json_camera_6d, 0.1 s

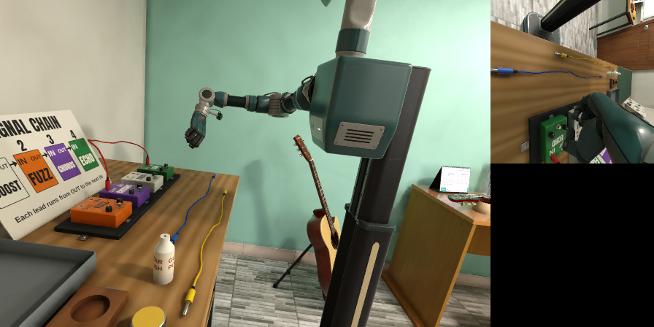R -246 -79 1125, -68 71 17, 44 59 -68, 7, tips 18 31 106, 18 63 108, 6 43 74, -10 40 66, -22 39 60. Base. Camera 399, 12 -96 -26
{"arm": {"position": [-0.246, -0.079, 1.125], "rotation": [0.585, 0.392, 0.710, 0.435, 0.587, -0.683], "gripper": 0.007, "thumb": [0.018, 0.031, 0.106], "index": [0.018, 0.063, 0.108], "middle": [0.006, 0.043, 0.074], "ring": [-0.010, 0.040, 0.066], "little": [-0.022, 0.039, 0.060]}, "base": [0.000, 0.000, 0.000]}

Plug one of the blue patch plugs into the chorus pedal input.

{"arm": {"position": [-0.218, -0.068, 1.138], "rotation": [0.577, 0.155, 0.802, 0.603, 0.581, -0.546], "gripper": 0.007, "thumb": [0.018, 0.031, 0.106], "index": [0.018, 0.063, 0.108], "middle": [0.006, 0.043, 0.074], "ring": [-0.010, 0.040, 0.066], "little": [-0.021, 0.039, 0.060]}, "base": [0.000, 0.000, 0.000]}
